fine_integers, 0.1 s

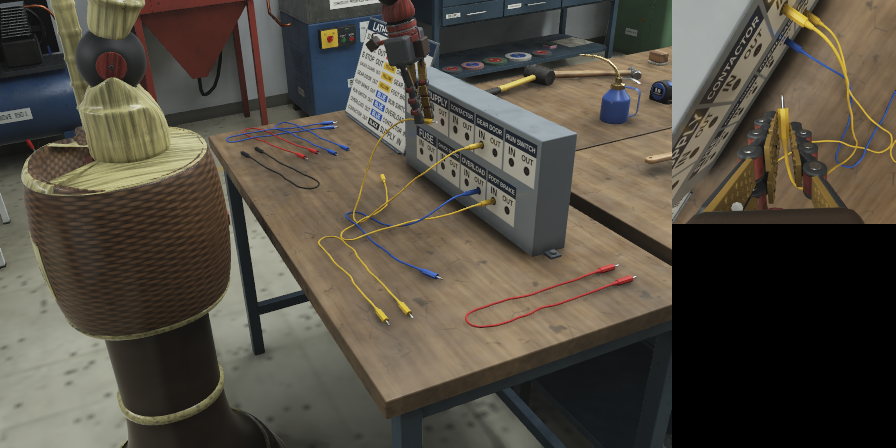R 647 -93 225, 15 -13 -98, -82 -57 -5, 11. Base. Camera -33 -1325 716, 31 82 -47, 92 -38 -7
64674,-9314,22527,27302,-14264,3060,1071,0,0,0

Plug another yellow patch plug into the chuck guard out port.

63584,-9635,22332,29519,-9466,2938,0,20,0,3
